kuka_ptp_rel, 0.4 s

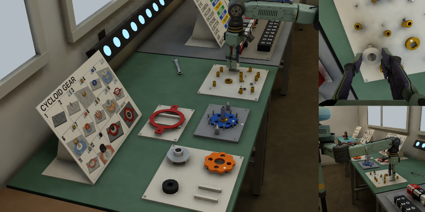R joints 101 94 -84 98 94 -95 27, 546 -414 47, 0 0 -100, 50 87 0, 43. Torso joints 569. Base. Camera 679 1383 912, 10 -85 -52, -99 -8 -6

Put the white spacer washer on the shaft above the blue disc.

PTP_REL {A1 -0.76, A2 4.33, A3 4.49, A4 2.62, A5 5.37, A6 -3.32, A7 4.48}
GRIP(36.3)
